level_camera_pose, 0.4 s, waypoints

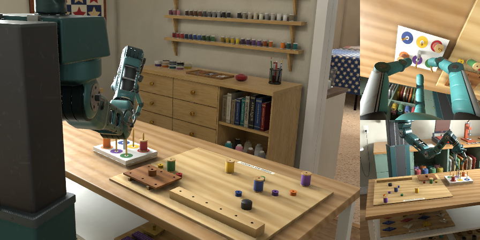R -190 403 1471, 0 100 9, 50 8 -87, 41, tips 0 -29 153, 25 14 152, -25 14 153. Base. Camera 1404, 1 27 96, 100 -2 0
R452601618500600509550508413041t500500500i500500500m500500500 B500500500

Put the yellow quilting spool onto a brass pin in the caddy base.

R486608606502600509525508403041
